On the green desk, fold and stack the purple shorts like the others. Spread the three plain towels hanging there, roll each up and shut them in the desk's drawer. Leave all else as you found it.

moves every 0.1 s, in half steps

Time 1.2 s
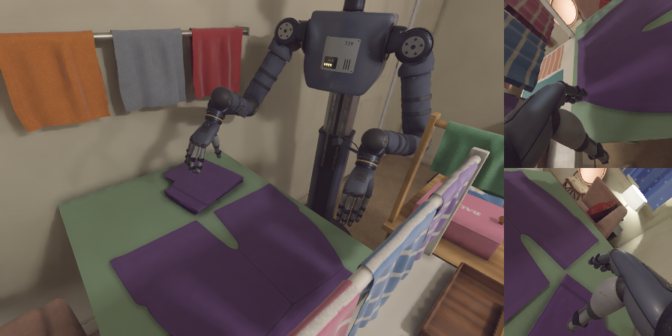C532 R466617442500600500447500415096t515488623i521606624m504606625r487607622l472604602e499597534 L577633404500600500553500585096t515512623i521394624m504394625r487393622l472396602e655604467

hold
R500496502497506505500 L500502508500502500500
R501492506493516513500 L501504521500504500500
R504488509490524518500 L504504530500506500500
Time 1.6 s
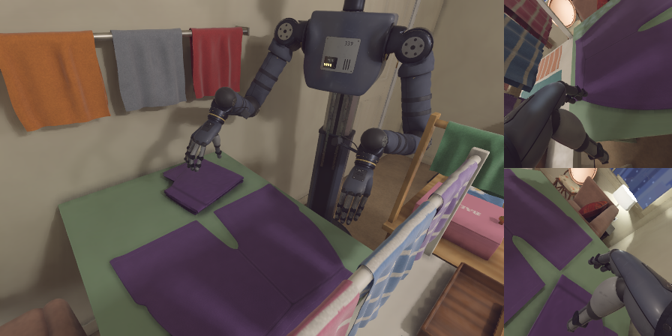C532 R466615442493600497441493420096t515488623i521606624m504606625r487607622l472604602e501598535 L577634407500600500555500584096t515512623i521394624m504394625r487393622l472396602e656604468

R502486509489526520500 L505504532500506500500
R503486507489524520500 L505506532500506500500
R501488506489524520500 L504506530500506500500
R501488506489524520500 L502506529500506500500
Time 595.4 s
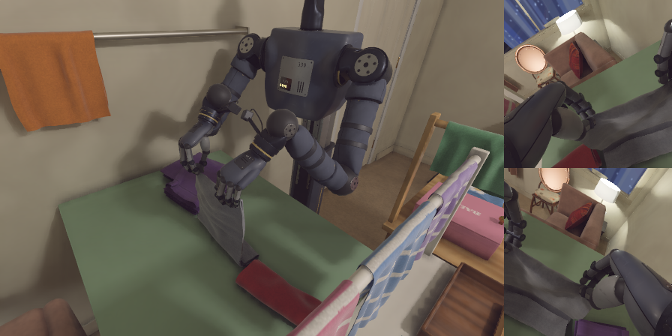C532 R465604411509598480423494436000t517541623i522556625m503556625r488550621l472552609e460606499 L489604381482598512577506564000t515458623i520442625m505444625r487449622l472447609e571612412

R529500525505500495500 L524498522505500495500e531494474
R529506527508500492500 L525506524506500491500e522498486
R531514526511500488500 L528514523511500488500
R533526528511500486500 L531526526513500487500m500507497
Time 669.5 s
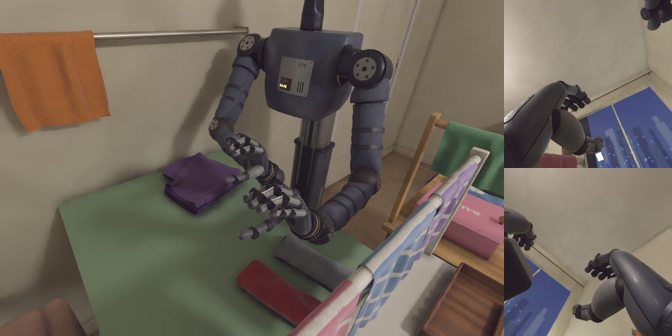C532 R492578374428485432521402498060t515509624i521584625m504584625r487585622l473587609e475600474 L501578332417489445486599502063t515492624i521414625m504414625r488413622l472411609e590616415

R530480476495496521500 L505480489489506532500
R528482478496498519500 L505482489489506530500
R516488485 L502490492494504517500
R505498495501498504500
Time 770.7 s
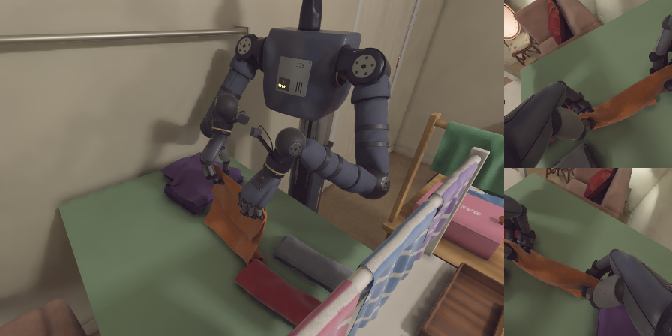C532 R483618419533594496426524437002t516542623i520559625m504560625r488554622l472556610e463610501 L505622392502594533574476563001t515458623i520441625m504443625r487447622l472446610e592610405

R541532536509500490500e516516528 L536528533508502492500i500516494
R536532533508500492500t503523489 L531528528506502491500
R531532528506500493500 L525526524506500491500
R527532525506500493500 L524528522508500492500r500501499
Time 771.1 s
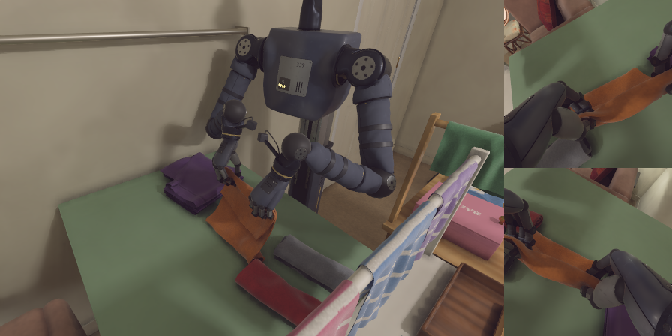C532 R492625427539592501427532439002t516542623i521558625m503560625r488554622l472556610e467613508 L512628399508592538573469561001t515458623i520442625m503444625r487447622l472446610e598611409

R526534522506500493500 L522530519506500491500
R524538520506500493500 L521532517506500493500
R522538519506500493500 L517532516506500493500
R520538519506500493500 L515534514506500493500
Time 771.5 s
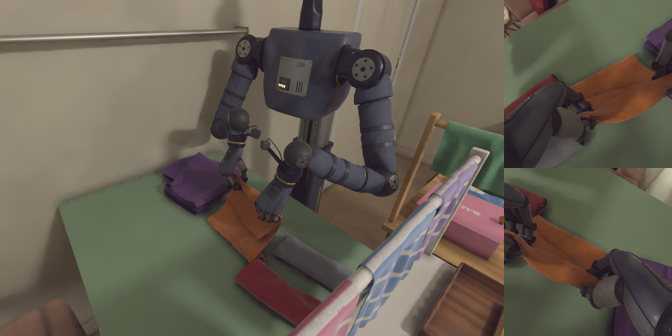C532 R497633432544590505429538441002t516542623i521558625m503560625r488554622l472556610e471616513 L517635403513590543571461559001t515459623i520442625m503444625r487447621l472446610e602612412

R519538517506500491500 L515532514506500493500
R515536514506500493500 L515532514506500493500
R515532514505500495500 L514530511505500495500
R515530514505500497500 L514528511503500497500
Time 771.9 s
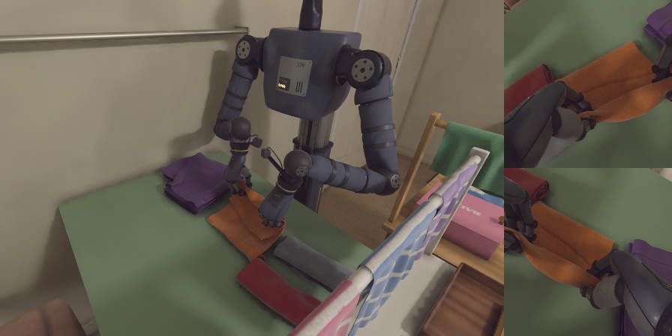C532 R501641435549587509431544442002t516542623i521558625m503560625r488554622l472556610e473618518 L520642406517587546569456557001t515459623i520442625m503444625r487448621l472446610e604613414

R514530511503500497500 L512524511503500497500
R512530511503500497500 L512524509503500497500
R512528511503500497500 L512526509503500497500
R510526510503500497500 L510524509503500497500
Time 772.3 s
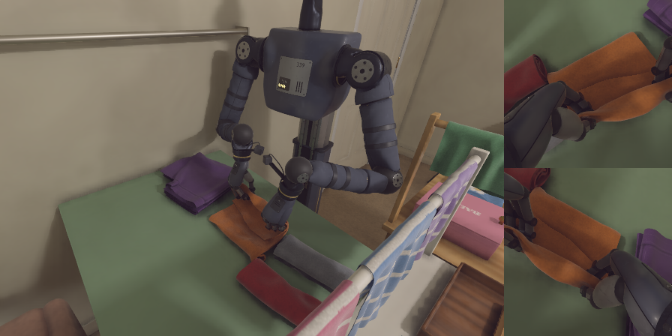C532 R504647438551585511433548443002t516542623i521558625m503560625r488554622l472556610e475618521 L523648408519585548568453556001t515459623i520442625m503444625r487448621l472446610e607613417

R510526509503500497500 L508524508503500497500
R509522506503500497500 L506522508503500497500
R505512503 L505512505
hold
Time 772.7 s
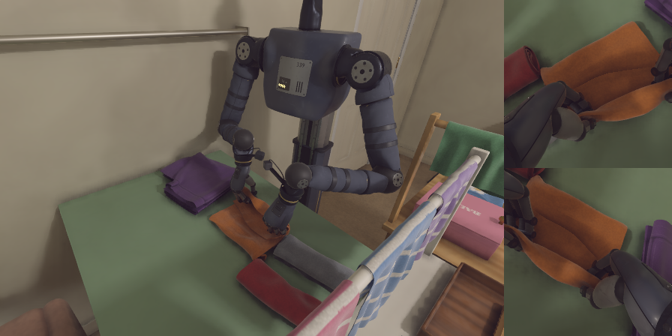C532 R506652439553584513434550444002t516542623i521558625m503560625r488554622l472556610e477619523 L525652410521584550567450555001t515459623i520442625m503444625r487448621l472446610e608614418

R500500500
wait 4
L500498500
hold
hold
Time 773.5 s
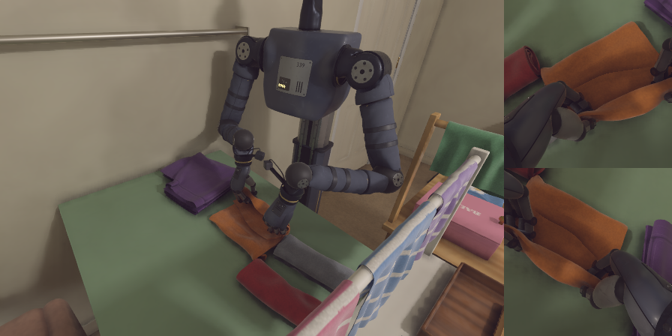C532 R506652439553584513434550444002t516542623i521558625m503560625r488554622l472556610e477619523 L525652410521584550567450556001t515459623i520442625m503444625r487448621l472446610e608614418

hold
R502498502t502521490i500487495m501493497l500501500e494498501 L502498500t503478490i500514495
R503496503498500502500t501509496i500493498m501497499r500503500l500504500 L503496503498500502500t501490496i500507498m501501499r500496500l500496500
R503494503t500496501i500500499m501500500r500506500l500506500 L503494505t500503500i501500500m501497500r500492500l499493500
R505494505t499490501i500504500m500502500r500508500l500506500 L505494505t499508501i500497500m500495500r500492500l501494499
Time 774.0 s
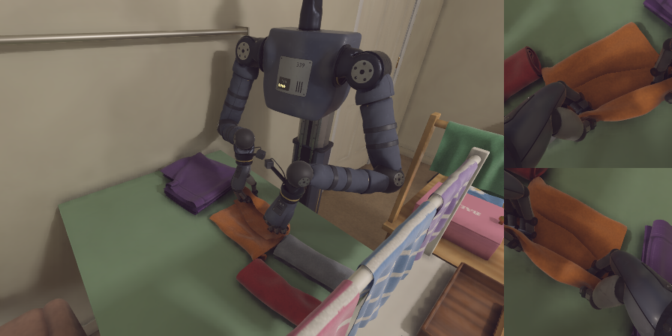C532 R507651440552585512433549444004t516540623i521559625m504560625r488557622l472559610e476619524 L525651410521585549567451556003t515460623i521442625m504443625r487444621l472442610e609613418

R505496505500500502500t499487501i500507500m500505500r500508500l500507500 L505496503500500502500t499512501i500493500m500492501r500492500l500494500
R503496503i500505501m500504500r500504500 L505496503i500495500m500495501r500496500l501495500
R503496503498500502500t500492500i500506500m500506500r500506500l500507500 L505496505498500502500t500508500i500493500m500494500r500493500l500491500
R505496505498500502500t500496500 L503494505t501503500i500497500m500497500r500496500l500494500
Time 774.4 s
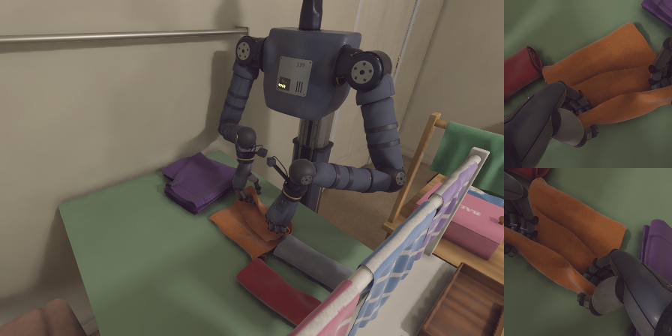C532 R507650440551585511433547443022t515528624i521565625m504565625r488565622l472567610e477619524 L526651411520585548568453557022t514472624i521435625m504435625r487436621l473434609e611613419

R507496506t500496500i500505500m500505500r500506500l500506500 L505496505t501505500i500494500m500494500r500494500l500493500
R507496506500500502500t500496500m500504500r500504500l500504500 L507498506500500502500t500503500m500496500
R507498506t500495500i500505500m500505500r500505500l501506500 L507498506t500506500i500494500m500494500r500494500l500494500
R507498506498500502500i500504500m500504500r500504500 L507496506498500502500t500504500i500497500m500497500
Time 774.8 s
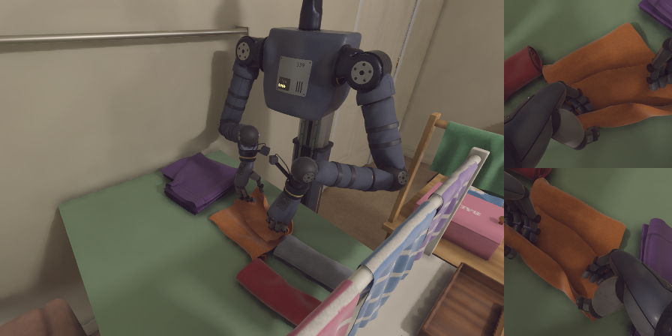C532 R509650442550586510432546443033t515523624i521571625m504571625r488571622l472573610e477619525 L528650412519586548568454557033t515477624i521429625m504429625r487429621l473427609e613613420

R507498506t500494500i500506500m500506500r500506500l500505500 L507498506t500506500i500495500m500495500r500494500l500494500
R507498506500500502500m500504500 L507498506t500504500l500497500
R505498505500500502500t500494500i500505500m500505500r500506500l500505500 L507498506500500502500t500506500i500494500m500494500r500494500l500494500
R505496505 L505498503t500503500i500497500m500497500r500497500l500497500
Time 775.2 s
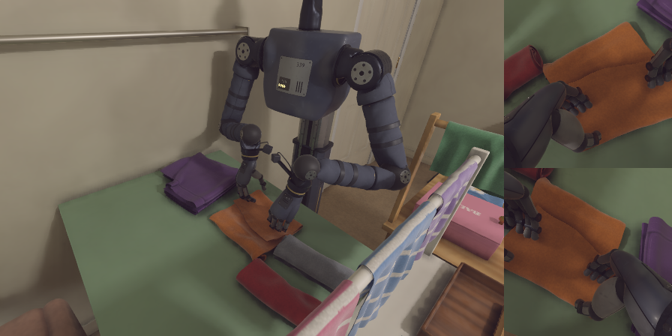C532 R510649443549587509431545443045t515517624i521577625m504577625r488578622l472579610e478619526 L529649413518587547569455557044t515483624i521424625m504424625r487423621l472421609e615612421

R505496505500500502500t500495500i500505500m500505500r500505500l500506500 L503496503500500502500t500506500i500494500m500494500r500495500l500494500
R503496503498500502500l500503500 L502494502498500502500t500503500i500497500m500497500r500497500l500497500
R500486500498500502500t500497500i500503500m500503500l500503500 L500486502497500503500t500504500i500496500m500496500r500496500l500497500
R497476497497500503500t501498500i500502500m500502500r500502500 L498476500497500503500
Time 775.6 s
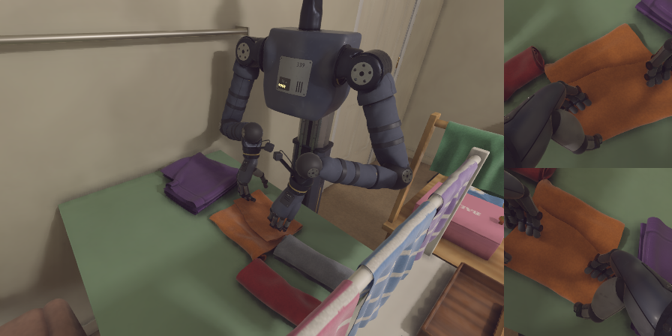C532 R511648443548587508431543442054t514512624i521582625m504582625r488582622l472584610e478619527 L530648414516588545569457558054t515487624i521419625m504418625r487418621l472416609e616612421

R494464492497500505500 L497466495497500503500l500499500
R490460490497500505500 L494458492497500505500
R489464487495500505500 L492464490497500505500
R487474485495500505500 L489474487495500505500
